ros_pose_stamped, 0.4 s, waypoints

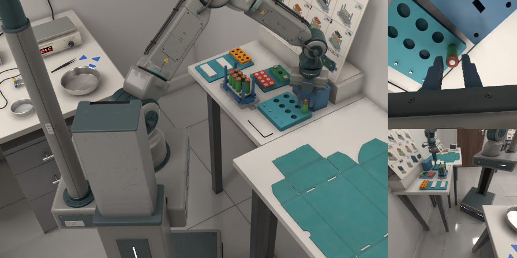R 313 -501 869, 0 0 -100, -25 -97 0, 27. Base. Camera -835 -232 1899, 71 6 -70, 2 -100 -6
pose: {position: {x: 0.3128, y: -0.5011, z: 0.8688}, orientation: {x: -0.992, y: 0.127, z: 0.002, w: 0.000}}
gripper: {position: 0.0270}
base: {forward: 0.0000, left: 0.0000, turn_left: 0.000}

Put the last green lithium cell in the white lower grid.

pose: {position: {x: 0.3127, y: -0.5013, z: 0.8733}, orientation: {x: -0.992, y: 0.127, z: 0.002, w: 0.000}}
gripper: {position: 0.0000}
